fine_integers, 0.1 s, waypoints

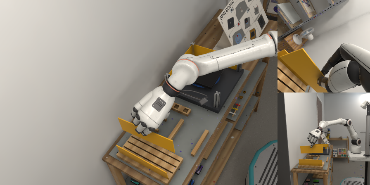R 621 568 230, 46 10 -88, 0 99 12, 0, tips 22 56 176, 24 76 178, 9 62 97, -14 57 87, -30 56 78. Base. Camera 158 1031 1159, 47 -48 -74, -81 -57 -15
62097,56817,22980,333,26613,1548,0,2172,5617,17585,2373,7551,17771,909,6219,9712,-1382,5673,8681,-2969,5647,7810,0,0,0

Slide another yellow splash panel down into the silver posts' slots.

62211,47541,24240,340,26656,1514,0,2279,7193,17000,2628,5988,17155,912,6228,9063,-1368,5840,8056,-2980,5829,7330,5,-53,1
